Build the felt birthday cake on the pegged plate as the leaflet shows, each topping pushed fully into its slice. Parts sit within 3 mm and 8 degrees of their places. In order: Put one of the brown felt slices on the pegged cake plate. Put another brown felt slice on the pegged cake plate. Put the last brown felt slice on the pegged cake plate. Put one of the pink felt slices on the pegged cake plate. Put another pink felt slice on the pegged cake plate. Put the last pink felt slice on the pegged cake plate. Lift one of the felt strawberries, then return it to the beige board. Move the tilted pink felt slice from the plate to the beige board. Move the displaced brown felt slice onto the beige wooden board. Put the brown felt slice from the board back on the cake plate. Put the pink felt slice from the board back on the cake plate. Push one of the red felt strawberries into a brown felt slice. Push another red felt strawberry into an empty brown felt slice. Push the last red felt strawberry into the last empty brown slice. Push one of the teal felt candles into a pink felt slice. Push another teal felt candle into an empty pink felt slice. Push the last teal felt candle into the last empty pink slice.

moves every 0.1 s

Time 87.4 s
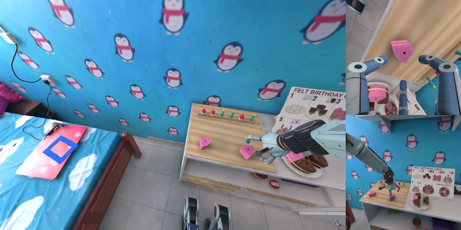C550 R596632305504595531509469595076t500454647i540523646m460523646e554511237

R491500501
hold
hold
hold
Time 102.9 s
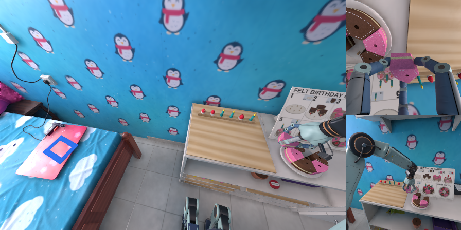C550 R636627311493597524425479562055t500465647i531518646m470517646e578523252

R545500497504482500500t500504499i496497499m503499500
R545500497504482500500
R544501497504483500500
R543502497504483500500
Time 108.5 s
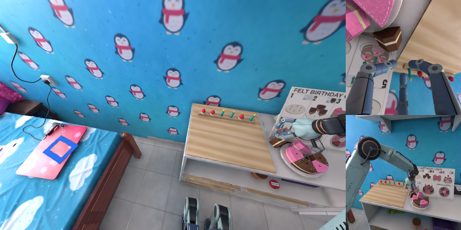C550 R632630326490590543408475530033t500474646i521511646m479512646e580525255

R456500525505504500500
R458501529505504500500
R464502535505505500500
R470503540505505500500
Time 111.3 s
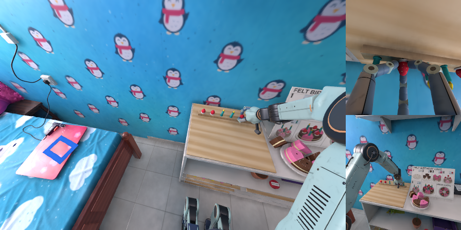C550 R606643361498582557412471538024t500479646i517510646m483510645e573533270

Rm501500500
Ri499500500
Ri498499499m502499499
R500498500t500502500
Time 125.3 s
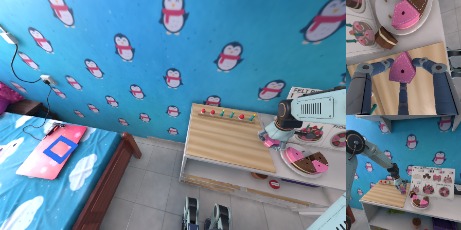C550 R618632314531595502419528449046t500469646i527515647m473515647e563519254

R467521503501493493500
R479516501501496495500
R490509500
R497503500500499500500
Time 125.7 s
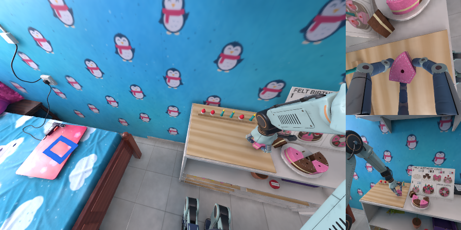C550 R608639314538592506425535444045t500469646i526515647m473515647e559519255

hold
R500500500
hold
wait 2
R501506500499501501500
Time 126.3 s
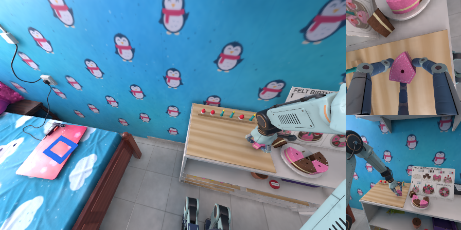C550 R608639314538592506425535443045t500469646i526515647m474515647e559519255

R502512500499501502500i497499499m504497499
R502512500499501502500
R500511499
R500510499
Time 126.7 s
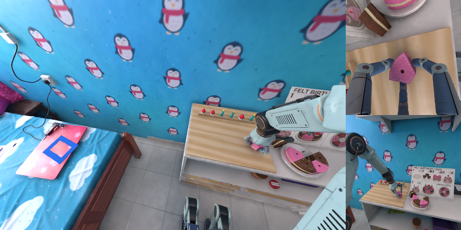C550 R608644314536593504424532444045t500469646i526515646m474515647e561521258

R500508500
R500505500
hold
hold
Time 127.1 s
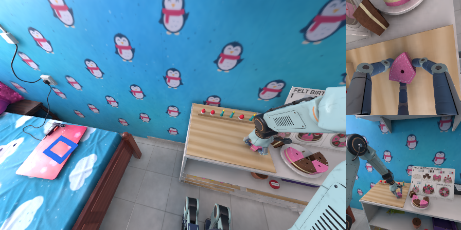C550 R608647314536593505424532444045t500469646i526515647m474514647e562522260

Ri498499500m503498499
Rt500501500i499500500m501499500
Rt500499500i501501500m499501500
Rt500497500i503502500m497502500
Rt500495500i505503500m495503500
Rt500491500i508505500m491505500
Rt500493500m493504500
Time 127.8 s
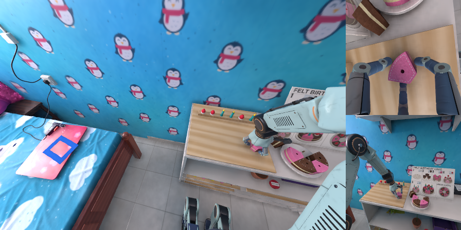C550 R608647314536593504424532444060t500462646i532519647m467518647e562522260

Rt500496500i504502500m496503500
Rm498502500
hold
Rm498502500
hold
Rm498502500
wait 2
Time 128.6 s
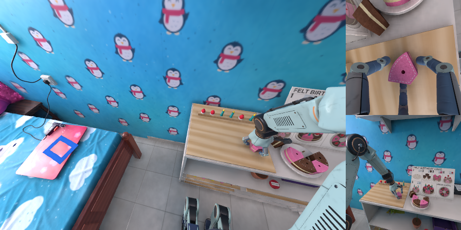C550 R608647314536593505424532444065t500459646i535520647m465520646e562522260

R500491500
R501480500
R504468501500501500500m500500501
R509463502500502501500m501499500
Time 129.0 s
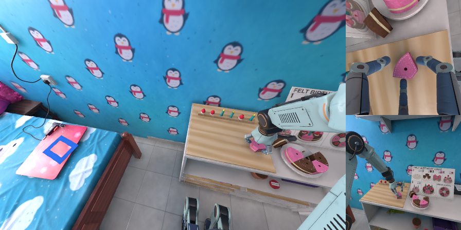C550 R609639314536593504423532445066t500459646i535520647m464521647e560519255

R523474504500506502500
R538490507500510503500
R546499510500511504500
R546501510501511504500
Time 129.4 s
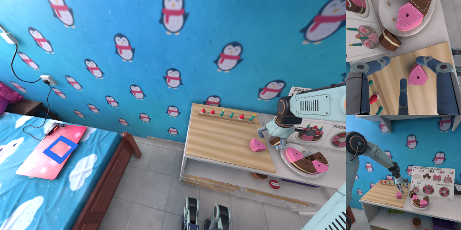C550 R623632317532595500416528455065t500459646i535520647m465520647e565521257

R544502508501512503500
R542502508500511502500
R533502507500508501500
R522501504500506501500
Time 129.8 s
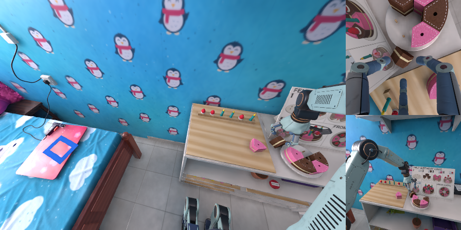C550 R641633320527596496408525469065t500459646i535520647m465520647e576529263

R510500501
R503500500
hold
hold
hold
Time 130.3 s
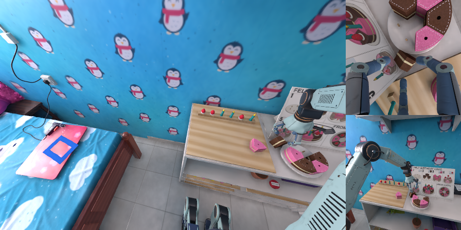C550 R643633320527596495407524471065t500459646i535520647m465520647e577531265

R500508501
R500516501500500499500
R500520500
R499520500
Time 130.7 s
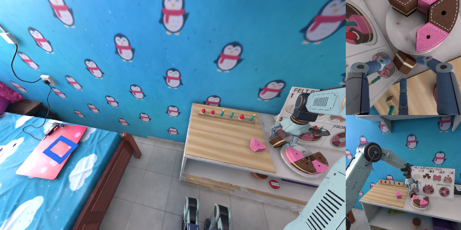C550 R643638320528596495408525471065t500459646i535520647m465520647e578532266

R500517500
R500515500i499500500
R500512500t500503499i495497499m505497499
R500509500t500503500i498499500m503499500
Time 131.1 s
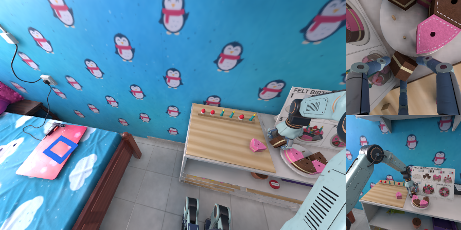C550 R643645320528596495408525471065t500460646i534520647m465520646e580535268

R500505500t500503499i496498499m504498499
Rt500499500i501500500m500500501
Rt500500501
Rt500504501i496497501m504498501
Rt500511501i491495501m509495500
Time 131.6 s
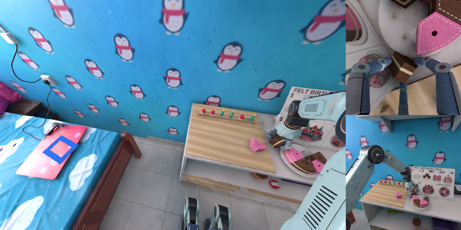C550 R643646320528596495408525471058t500463647i531518646m468518647e580536269

Rt500502500i498499500m503498499
Rt500503499i496498498m505497498
Ri496498498
Rt500505499i494497499m507496499
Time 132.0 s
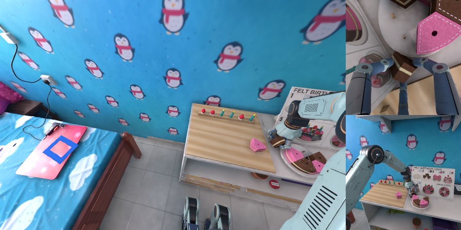C550 R643646320528596495408525471048t500468646i528515646m473516646e580535269

hold
hold
hold
R500488500
R498475500500499500500
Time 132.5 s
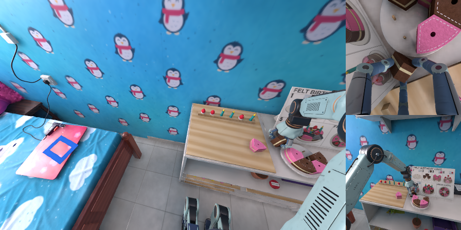C550 R643643320528596495408525471045t500469646i526515647m474515647e580535268

R489465502499497501500
R479463505498495502500
R465474510497492504500
R454490512496490505500
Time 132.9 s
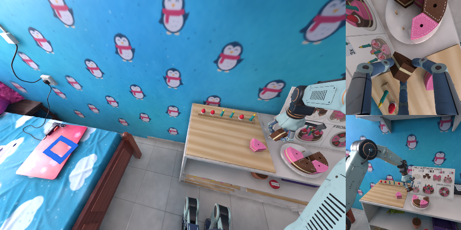C550 R632630324524597495410521461045t500469646i526515647m475515647e573528264

R449498513495489505500
R448500513496488506500
R449501513496488506500
R450502515496488506500
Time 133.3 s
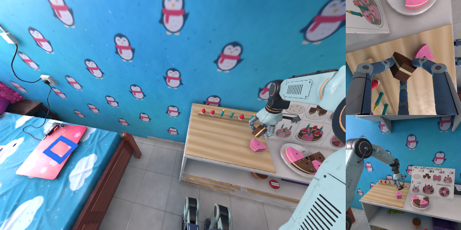C550 R609630330518598492417511445044t500469646i526515647m475515647e566527265

R451505519497488506500
R453510522497489506500
R459515526497489506500i497497499m503497499
R464518529498490505500
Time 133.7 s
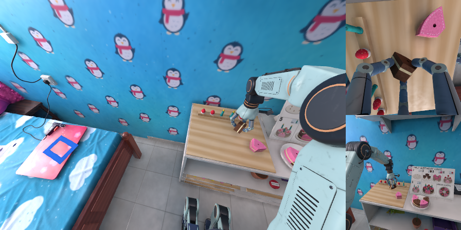C550 R589635340512599490428502431044t500469646i526514647m475514647e561530271

R474516524499493504500
R483512517499495503500
R492506509500497502500
hold
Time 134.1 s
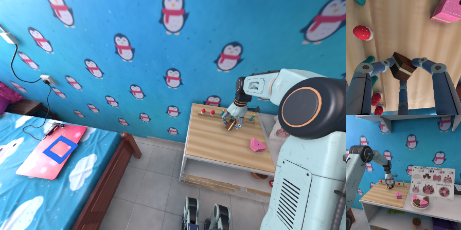C550 R583640346509599490432498426044t500469646i526514646m475514647e560536278

R500500500
hold
hold
R497503494
R495505488
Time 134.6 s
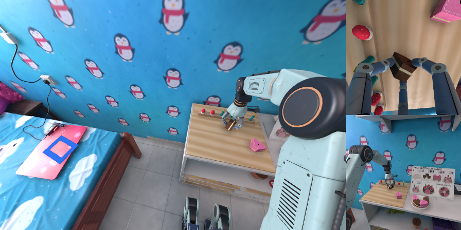C550 R582640345509599490432498426044t500469646i526514646m475514647e560536277

R495506489
R496507492
R498508496499500501500
R500508499i498498499m502498499
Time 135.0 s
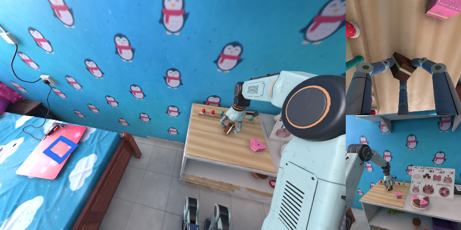C550 R581643342508599490432498426044t500469646i526514646m475514647e559534276

R500505500500500500500t500501500i499499500m501499500
R500502500t500499500i501501500m499501500
Rt500497500i503502500m497502500
Rt500495500i505503500m495503500
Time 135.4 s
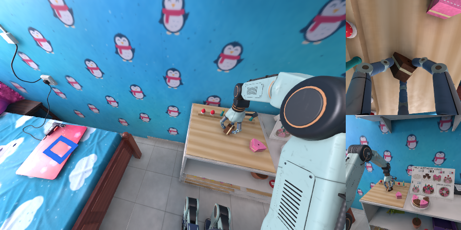C550 R581645342508599490432498426047t500467647i527515647m474515647e559535277

Rt500490500i509506500m490506500
Rt500493500
hold
Rt500499500
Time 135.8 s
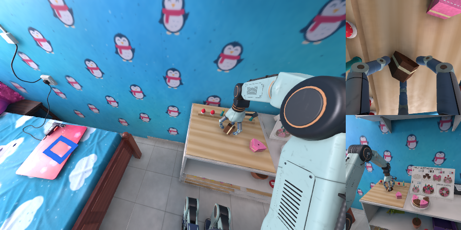C550 R581645342508599490432498426066t500459647i535520647m465520647e559535277

hold
hold
hold
R500489500
R500479500
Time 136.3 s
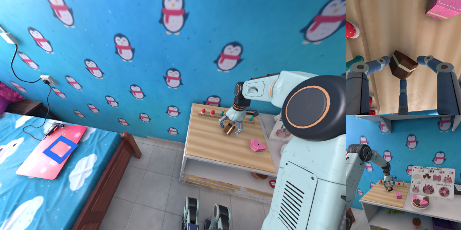C550 R581641342508599490432498426067t500459647i536521647m464520647e559534276

R499475500500502499500
R498476501499504498500t500505500i496497500m505498500
R495484504498508496500
R493494506497513494500t500505500i496497500m505498500
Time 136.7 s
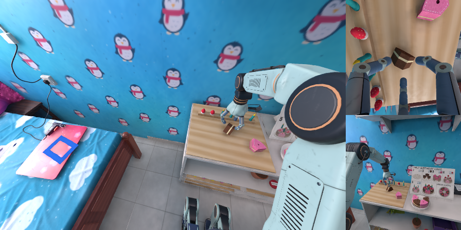C550 R579633343512598487426500433059t500463647i533519647m468519647e558532274

R492499508497515493500t500505500i495498500m505497500
R492500508498515492500t500505500i495498500m505497500
R491499507498515492500t500505500i495498500m505497500
R491499507498515492500t500505500i496497500m505497500
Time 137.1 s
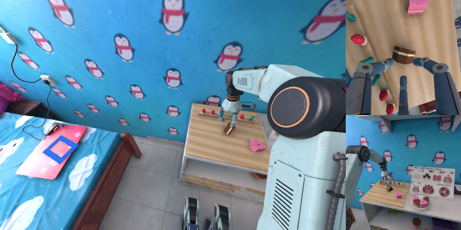C550 R576633346519596480413508452047t500469647i528516647m473516647e555536279

R492499507499515491500t500505500i496497500m505497500
R493499506499514491500t500505500i496497500m505497500
R494499505499510494500t500505500i495497500m505497500
R496499504500507496500t500505500i495498500m505497500
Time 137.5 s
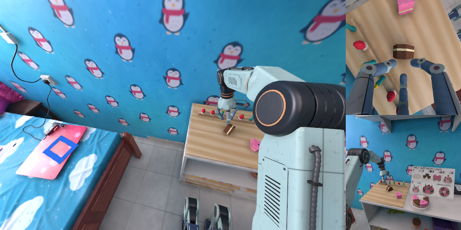C550 R573632348526593475407517468034t500475647i523513647m479512647e552541283

R497500502500504497500t500505500i495498500m505497500
Rt500505500i495497500m505497500
Rt500505500i495497500m505497500
R501500500t500505500i495497500m505497500
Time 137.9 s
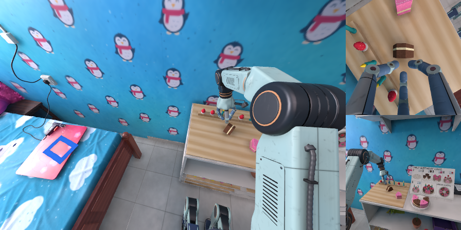C550 R573632349527593474406519470023t500481647i518510647m484510647e551542284

Rt500505500i495497500m505497500
Rt500505500i495497500m505497500
Rt500505500i495497500m505497500
Rt500505500i495497500m505497500
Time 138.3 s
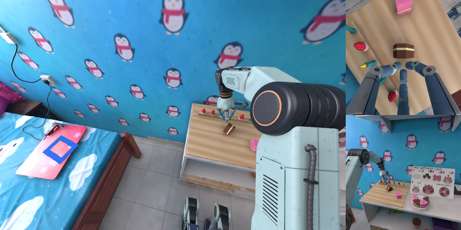C550 R573632349527593474406519470009t500488647i511507647m490506647e551542284

Rt500505500i495497500m505497500
Rt500505500i495497500m505497500
R500501500t500505500i495497499m504497499
R501508501t500504498i495497497m506496497
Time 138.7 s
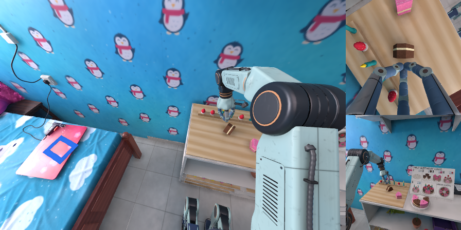C550 R573633349527593474406519470000t500492648i507504648m494504648e551542284

R501516502500501501500t500507496i491495494m510494494
R502520503t500505498i494496497m507496496
R502520503500501500500m507496496
R503514500
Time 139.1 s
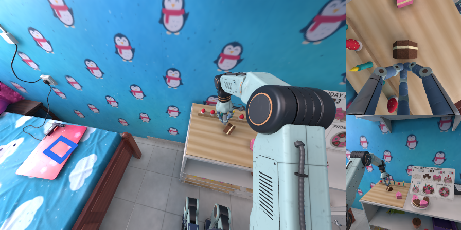C550 R574641350526593473406518472000t500493647i507504647m494504648e552546287

R505507496
R507500494
R507495494t500504497
R506493494m506496496
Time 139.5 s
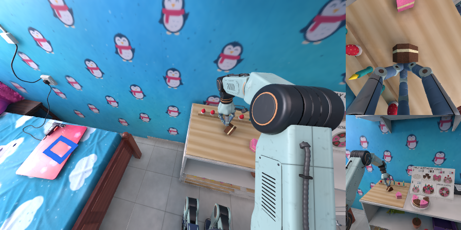C550 R577640347526593474406518472000t500493647i507504647m494504648e553544286

R506493494
R506494494t500504498
R507495494m506497497
R507495493
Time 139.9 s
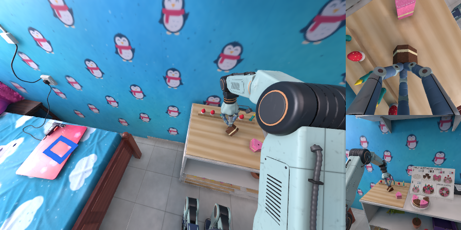C550 R579638345526593474406518472000t500492647i507503647m494503648e554541284

R507496493
R507497493
R508497493
R508498493
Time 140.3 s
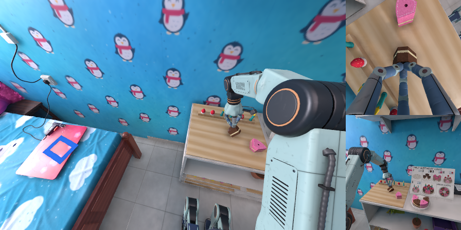C550 R583636341526593474406518472000t500492647i507503647m494503648e555539281

R507499492
R507499493
R507498494
R504491497t500504498
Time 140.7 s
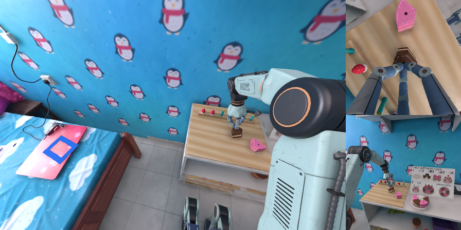C550 R586636339526593474406518472000t500492647i507503647m494503648e557537279

R499483501
R496480503i495497497
R496482503
R498490502
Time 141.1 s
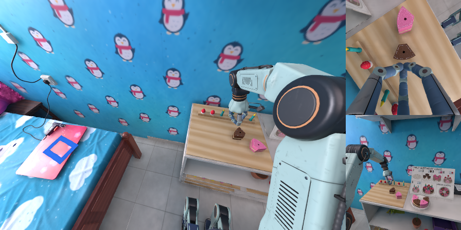C550 R584628340526593474406518472000t500492647i507503647m494503648e556535277

hold
R500500500
hold
hold
R501501499502503499500t500500499i499499498m502499498
